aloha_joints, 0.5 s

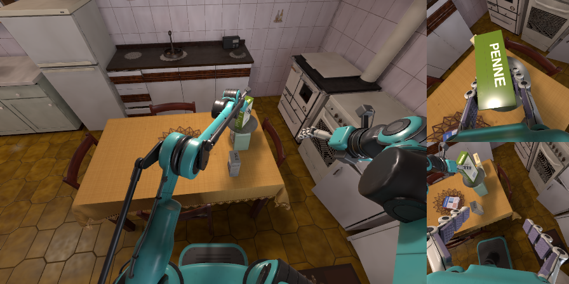R joints 37 -30 84 24 60 166, 386 -334 510, 61 -2 -79, -40 -87 -28, 116. L joints -22 53 108 11 49 164, 818 -180 293, 55 -37 -75, -56 -83 0, 45. Torso joints 148. Camera 51 -2 930, 64 0 -77, 0 -100 0
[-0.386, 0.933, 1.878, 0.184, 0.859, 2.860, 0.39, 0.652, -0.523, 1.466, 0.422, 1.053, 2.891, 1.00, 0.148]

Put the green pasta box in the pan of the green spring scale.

[-0.385, 0.936, 1.878, 0.187, 0.861, 2.858, 0.81, 0.652, -0.522, 1.466, 0.422, 1.053, 2.891, 1.00, 0.148]
